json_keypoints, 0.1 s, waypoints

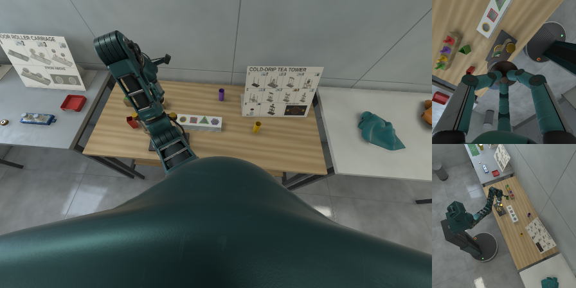R 506 262 406, 0 -1 -100, -100 -9 0, 11, tips 0 -13 152, 13 7 152, -11 6 152. Base. Camera 91 4 883, 43 2 -90, 6 -100 0
{"arm": {"points": [505.6, 262.7, 526.3, 521.0, 263.4, 406.3, 490.5, 260.6, 406.3], "thumb": [0.0, -13.4, 151.9], "index": [12.9, 7.5, 152.1], "middle": [-10.9, 6.3, 151.7]}, "base": [0.0, 0.0, 0.000]}

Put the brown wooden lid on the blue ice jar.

{"arm": {"points": [504.1, 303.4, 525.5, 513.8, 305.0, 405.5, 494.1, 301.9, 405.6], "thumb": [0.0, -5.4, 147.9], "index": [3.6, 2.3, 146.7], "middle": [-1.8, 1.2, 146.7]}}
